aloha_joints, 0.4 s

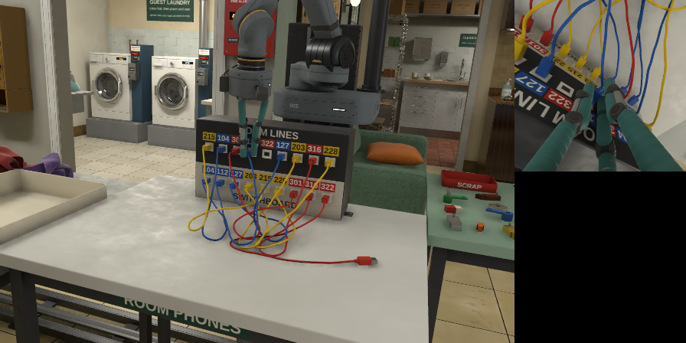R joints -28 58 22 132 -18 35 69, 412 -74 156, -10 -4 -99, 98 -18 -9, 18. Torso joints 853. Base. Camera 1434 292 396, -92 -30 -26, -32 94 5
[-0.491, 1.011, 0.378, 2.302, -0.319, 0.614, 1.211, 0.14, 0.853, 0.000, 0.000, 0.000]

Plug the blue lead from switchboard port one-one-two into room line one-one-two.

[-0.493, 1.037, 0.358, 2.351, -0.346, 0.616, 1.218, 0.08, 0.853, 0.000, 0.000, 0.000]
